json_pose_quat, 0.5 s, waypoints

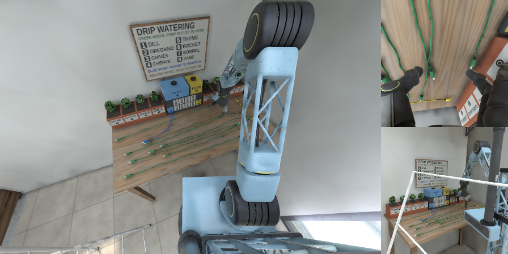R 740 -57 865, 25 -11 -96, 89 42 18, 103, tips 0 -64 176, 30 124 158, 0 63 179, -30 134 147. Base. Head -2 54. Camera 10 201 1606, 59 -2 -81, -3 -100 0
{"arm": {"position": [0.740, -0.057, 0.865], "rotation": [0.136, 0.537, 0.832, 0.022], "gripper": 0.103, "thumb": [0.000, -0.064, 0.176], "index": [0.030, 0.124, 0.158], "middle": [0.000, 0.063, 0.179], "ring": [-0.030, 0.134, 0.147]}, "base": [0.000, 0.000, 0.000], "head": [-0.028, 0.938]}

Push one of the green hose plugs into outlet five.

{"arm": {"position": [0.734, -0.055, 0.858], "rotation": [0.127, 0.542, 0.831, 0.014], "gripper": 0.143, "thumb": [0.000, -0.084, 0.177], "index": [0.030, 0.126, 0.156], "middle": [0.000, 0.084, 0.179], "ring": [-0.030, 0.094, 0.177]}}
